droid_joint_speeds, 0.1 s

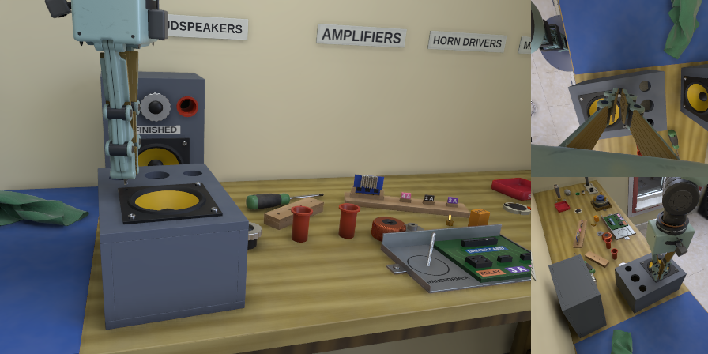R joints 35 28 130 0 22 68, 490 -320 178, 0 0 -100, 97 -23 0, 7. Torso joints 157. Camera -162 -335 369, 91 -27 -31, -27 -96 5

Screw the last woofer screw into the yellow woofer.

[0.00, 0.01, 0.01, 0.00, -0.02, 0.00, 0.96, 0.000]
